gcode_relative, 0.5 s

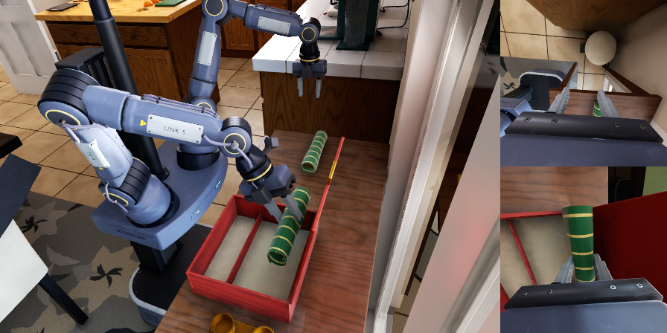R 526 -196 147, 47 2 -88, 88 1 47, 37. L 406 417 133, 1 0 -100, 100 1 1, 53. Base. Camera 706 -702 719, -36 70 -62, 92 39 -9

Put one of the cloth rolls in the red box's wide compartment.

T1 G91 G1 X5.0 Y-21.2 Z-17.8 A0.2 B0.2 C0.6 S32.2
T2 G91 G1 X0.3 Y-0.1 Z1.2 A-0.2 B0.1 C-0.1 S53.1
